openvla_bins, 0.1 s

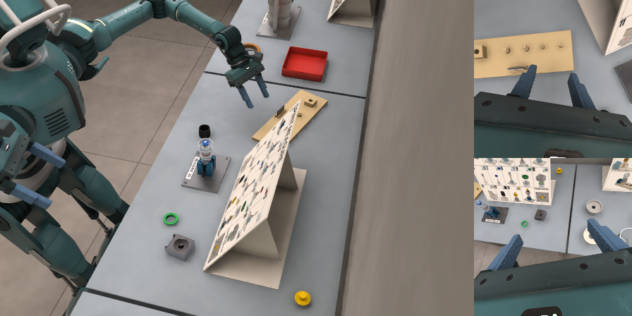R -374 47 1019, 74 50 46, 4 64 -77, 110. L 64 -183 1576, 43 82 37, -77 55 -33, 54. Base. Camera 1092, 1 -71 -70

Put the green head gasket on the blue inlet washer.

128 128 128 128 128 128 255 137 124 141 117 122 118 125 128 128 128
